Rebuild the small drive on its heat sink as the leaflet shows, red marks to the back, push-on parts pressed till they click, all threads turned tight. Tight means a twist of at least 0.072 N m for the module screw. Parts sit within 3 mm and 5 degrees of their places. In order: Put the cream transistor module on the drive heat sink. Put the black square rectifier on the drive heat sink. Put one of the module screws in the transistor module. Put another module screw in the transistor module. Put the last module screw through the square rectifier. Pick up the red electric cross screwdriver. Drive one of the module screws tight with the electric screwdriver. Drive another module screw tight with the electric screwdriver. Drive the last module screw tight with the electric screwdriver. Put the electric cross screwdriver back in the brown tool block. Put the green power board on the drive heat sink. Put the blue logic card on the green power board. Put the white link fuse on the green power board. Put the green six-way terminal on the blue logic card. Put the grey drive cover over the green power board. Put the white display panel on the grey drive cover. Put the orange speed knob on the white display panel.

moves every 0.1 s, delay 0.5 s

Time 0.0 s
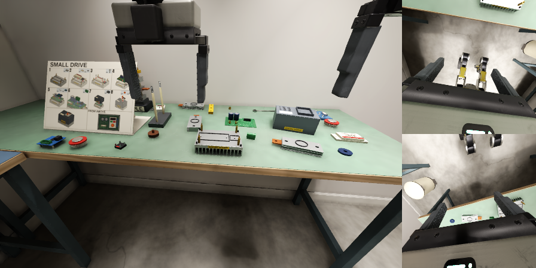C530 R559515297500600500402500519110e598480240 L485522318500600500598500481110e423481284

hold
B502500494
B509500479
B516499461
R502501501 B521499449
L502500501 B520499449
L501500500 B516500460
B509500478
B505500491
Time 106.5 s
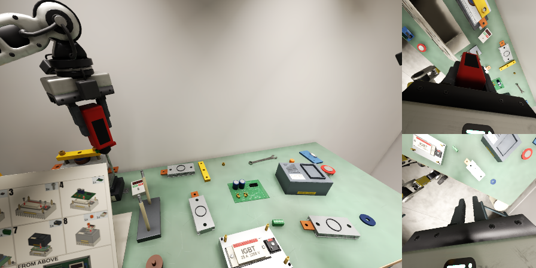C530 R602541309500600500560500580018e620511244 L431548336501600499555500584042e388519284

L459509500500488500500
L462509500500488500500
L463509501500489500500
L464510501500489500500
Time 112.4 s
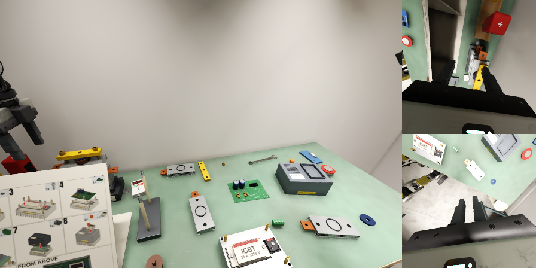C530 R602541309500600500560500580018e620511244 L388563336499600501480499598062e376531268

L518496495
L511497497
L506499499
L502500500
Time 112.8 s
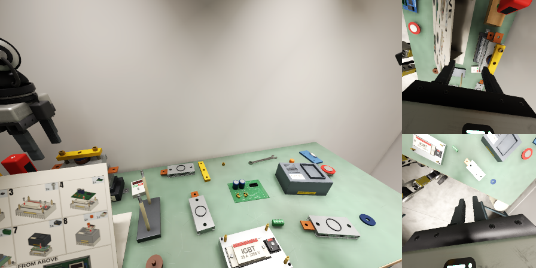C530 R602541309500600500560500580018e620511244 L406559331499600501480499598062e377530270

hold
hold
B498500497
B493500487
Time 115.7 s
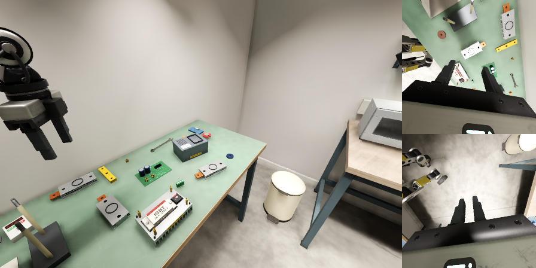C530 R602541309500600500560500580018e622511244 L413557329500600500480500598062e380529277

R501500500 L500500500 B568496428
B565496431
B561496435
B556497441
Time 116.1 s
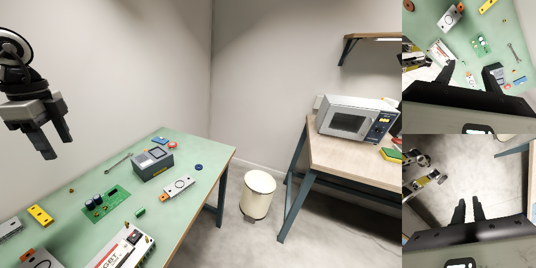C530 R602541309500600500560500580018e622511244 L413557329500600500480500598062e381529279

B550498448
B542498456
R499499499 B533498465
L499499498 B524499474
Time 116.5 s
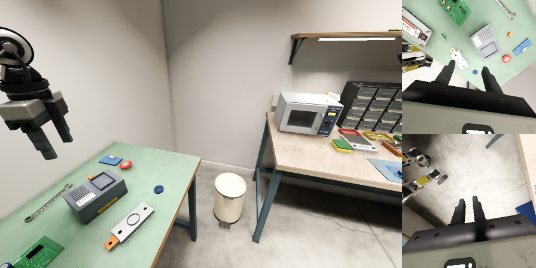C530 R603541309499600500560500580018e622511243 L413557329500600500480500598062e380528277

R499499499 B514500485
R498499500 L498500498
B500500504
B500500510
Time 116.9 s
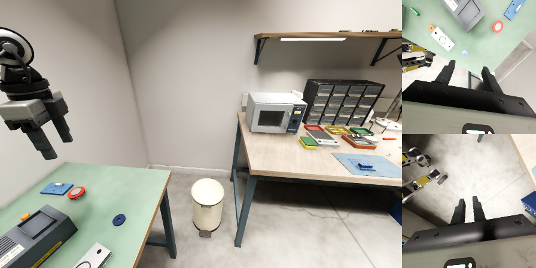C530 R603541309499600500560500580018e621511243 L413557329500600500480500598062e379528274

B501500516
B501500521
R499500501 L499500500 B502500527
B502500533
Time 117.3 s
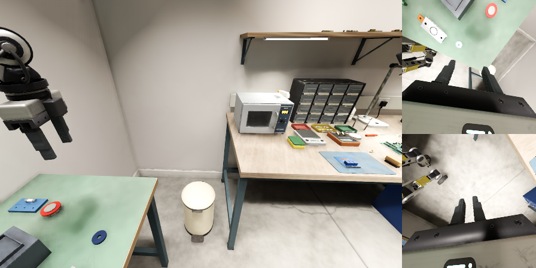C530 R602541309499600500560500580018e620511244 L412557329500600500480500598062e378529271

B502500539
B502500544
L500500499 B503501549
B503501554
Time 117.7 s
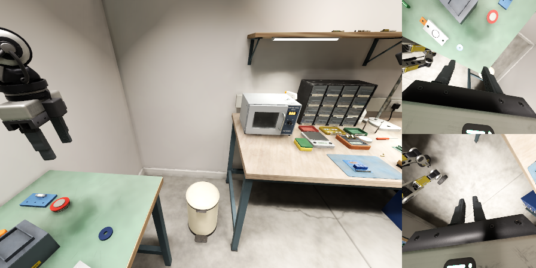C530 R602541309500600500560500580018e620511245 L412557329500600500480500598062e377529270

L499500500 B503500559
R499500500 B503500563
B503500567
B504500571
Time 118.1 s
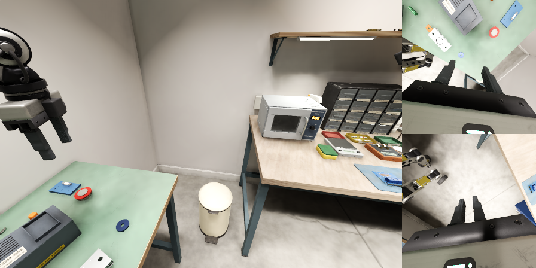C530 R602541309500600500560500580018e619511247 L412557329500600500480500598062e377529269

B504500574
B504500577
R500500500 B504500580
L499500499 B504500583
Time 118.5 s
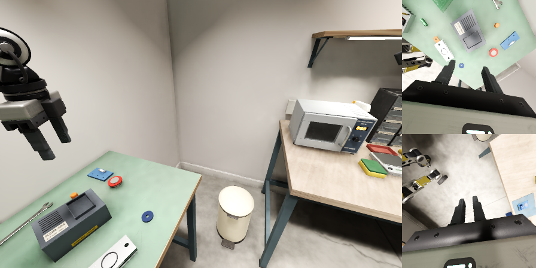C530 R602541309499600500560500580018e619511248 L412557329500600500480500598062e376529268

B504501584
B504501585
B504500586
B504500587
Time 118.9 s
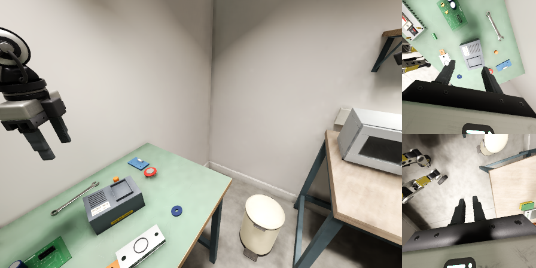C530 R602541309500600500560500580018e619511248 L412557329500600500480500598062e376529267

R500500500 B505500588
B505501587
B504501586
B504500585
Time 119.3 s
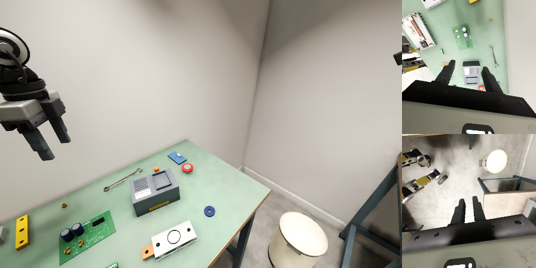C530 R602541309500600500560500580018e620511244 L412557329500600500480500598062e378529271

B504500584
B504500582
B504500580
B504500577
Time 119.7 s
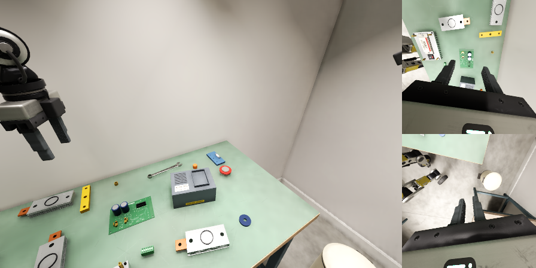C530 R602541310500600500560501580018e619511248 L412557329500600500480500598062e376529267

B504501574
B504501570
B503500566
L501500500 B503500562
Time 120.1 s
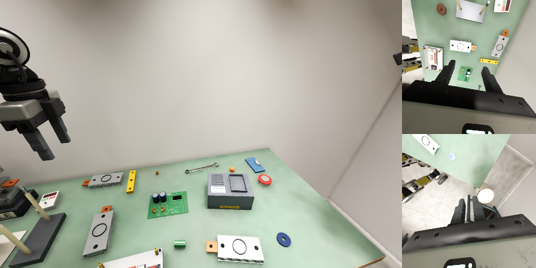C530 R602541310500600500560500580018e620511244 L412557329500600500480500598062e378529271

R501500499 B503500558
B503500554
B502500549
L500500500 B502500543
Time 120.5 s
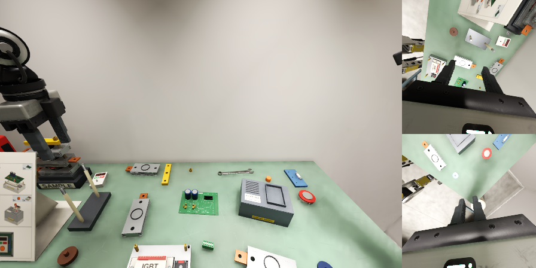C530 R602541310500600500560500580018e619511247 L412557329500600500480500598062e377529268

R501500499 B502500537
L501500501 B502500532
B501500527
B501500521
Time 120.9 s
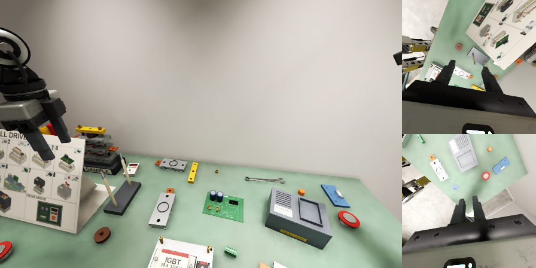C530 R602541309500600500560500580018e619511246 L412557329500600500480500598062e377529269

B501500514
R501500499 L501500501 B500500508
hold
hold
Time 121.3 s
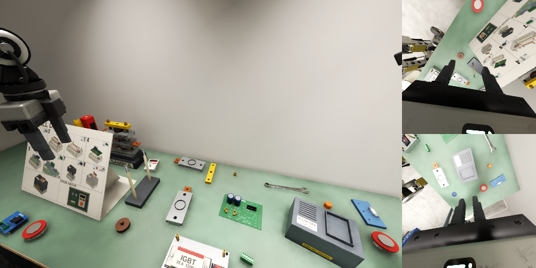C530 R602541309500600500560500580018e620511245 L412557329500600500480500598062e377529270

hold
hold
R495506503
R488514506500499500520
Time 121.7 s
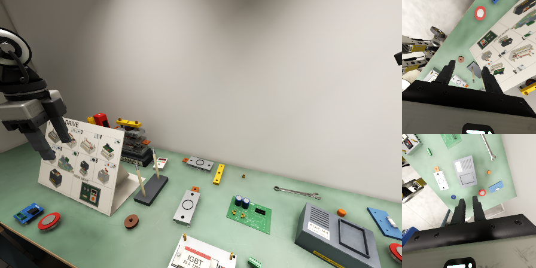C530 R602541309500600500560500580018e620511244 L413557329500600500480500598062e378529271

R480523511500498500500
R474530514500497500500
R469535516500497500500
R468537517500497500500
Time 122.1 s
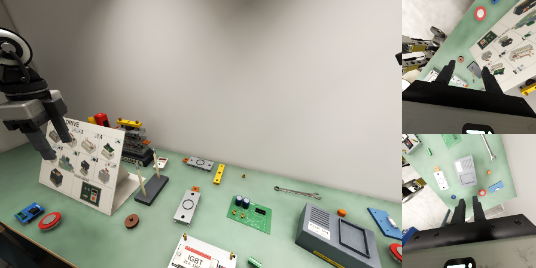C530 R602541309500600500560500580018e620512244 L413557329500600500480500598062e378529271

R467537518500497500500
R467537518500497500500
R467537518500497500500e486506525
R468537517501496500500e485506524
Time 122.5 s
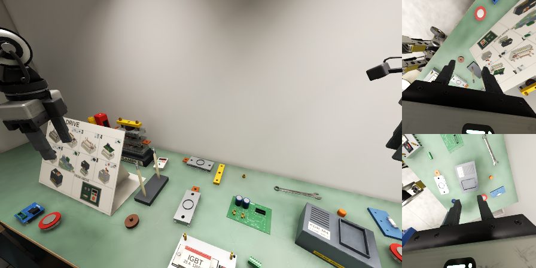C530 R593552314500600500558500582038e619514250 L413557329500600500480500598062e378529271

R468536517501497500500
R468537518500497501500
R467537518500497501500
R468537518501497500500
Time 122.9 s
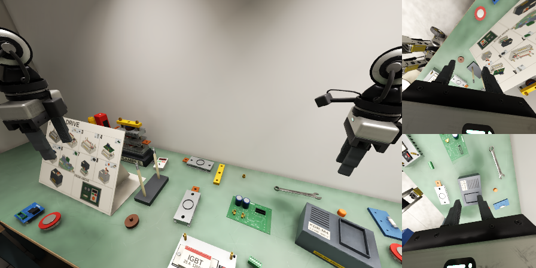C530 R579568322500600499554500584038e613517261 L413557329500600500480500598062e378529271

R468536517501497500500
R468537517500497500500
R467537518500497500500
R468536518501496500500
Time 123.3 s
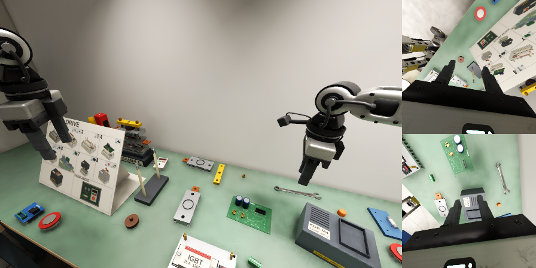C530 R565584329500600499550501587038e605522272 L413557329500600500480500598062e378529271

R471533516501497500500
R475530513501497500500
R482526510
R489523506
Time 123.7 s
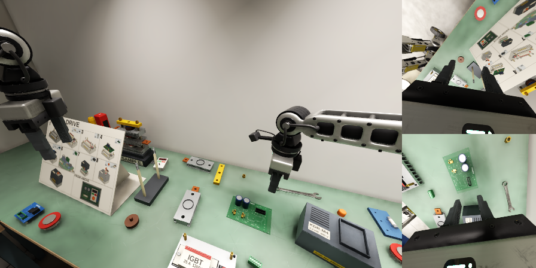C530 R551600337500600499546501589038e593531283 L413557329500600500480500598062e378529271

R495517503
R499511501
R500506500
hold
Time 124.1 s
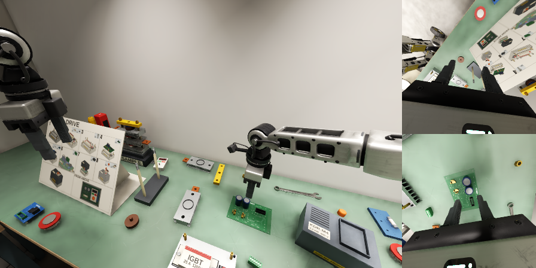C530 R539613343500600500542500591038e581539289 L413557329500600500480500598062e378529271

hold
hold
R500504500
R500509500
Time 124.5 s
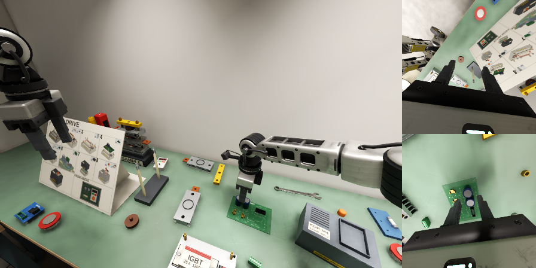C530 R537620344500600500542500591038e579542290 L413557329500600500480500598062e378529271

R500514500
R500516500
R500516500
R500513500
R500509500
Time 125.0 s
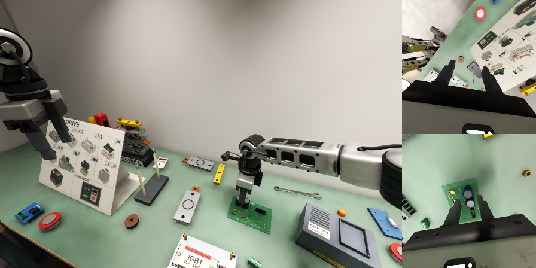C530 R537621344500600500542500591038e579544290 L413557329500600500480500598062e378529271

R500506500
hold
hold
R500500500500500500475
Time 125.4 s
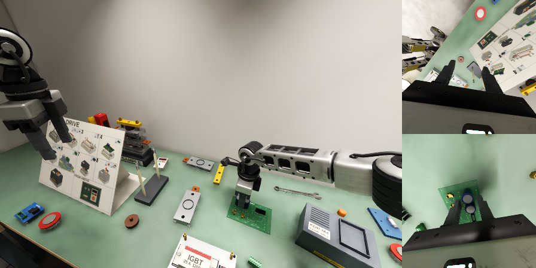C530 R537628344500600500542500591038e577547290 L413557329500600500480500598062e378529271

hold
hold
hold
hold
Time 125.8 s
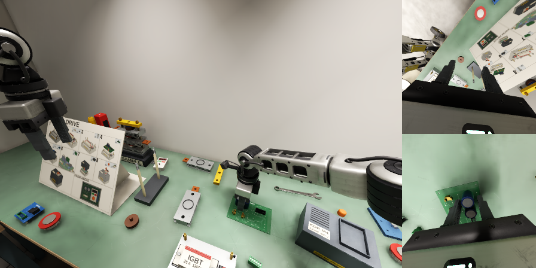C530 R537630344500600500542500591038e577548290 L413557329500600500480500598062e378529271

hold
R500490500
R500480500
R496470496500499500500e507480500
R489466490e506475500
R479468479499499500500
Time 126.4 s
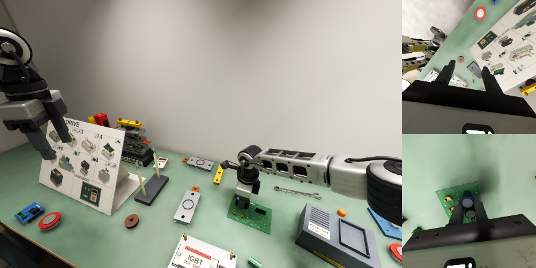C530 R537630344500600500542500591023e577548290 L413557329500600500480500598062e378529271

R470473470499499500500
R464477465500498500500
R463479465500498500500
R462483464499498500500
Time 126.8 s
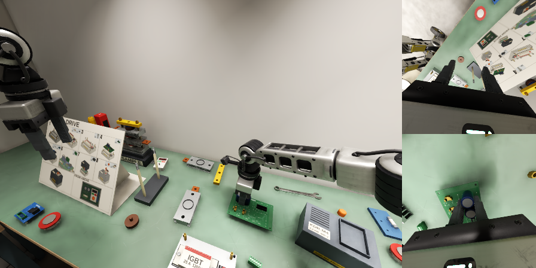C530 R536621343500600501541499591023e579541289 L413557329500600500480500598062e378529271

R462487463499498500500
R461491462
R462495462500498500500
R464498464
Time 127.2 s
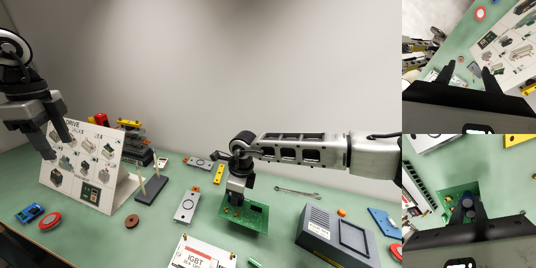C530 R523610330500600501539499592023e579533290 L413557329500600500480500598062e378529271

R468501468
R477507477499499500500
R486514486e487504502
R494515495
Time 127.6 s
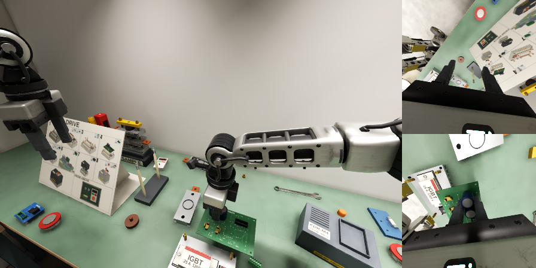C530 R507605314500600500537500593023e571530292 L413557329500600500480500598062e378529271

R498511499
R500506500
hold
hold
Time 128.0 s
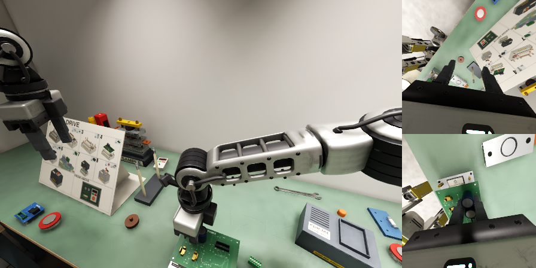C530 R495608302501600500535500594023e563530293 L413557329500600500480500598062e378529271

hold
R500503500
R500506501
R499508501
